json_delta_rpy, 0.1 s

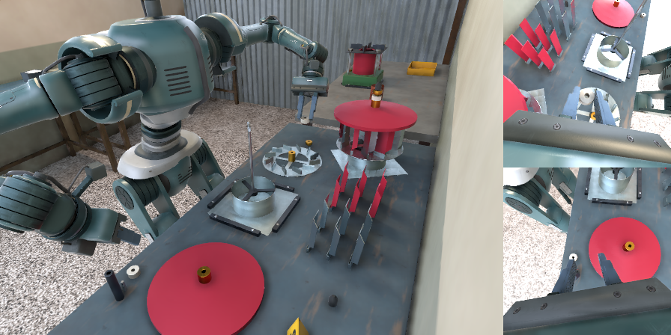R 219 -373 161, -9 55 -83, 95 30 10, 41. L 338 252 195, 11 -62 -78, -99 -15 -2, 26. Base. Camera 663 -596 561, -46 72 -52, 86 51 -6

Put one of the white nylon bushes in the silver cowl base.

{"right": {"position": {"x": -7.3, "y": -10.6, "z": -14.0}, "rotation": {"roll": 0.8, "pitch": 1.9, "yaw": -2.1}}, "left": {"position": {"x": -2.6, "y": -24.7, "z": 11.3}, "rotation": {"roll": -0.9, "pitch": 0.5, "yaw": -3.4}, "grip": 0.00}}
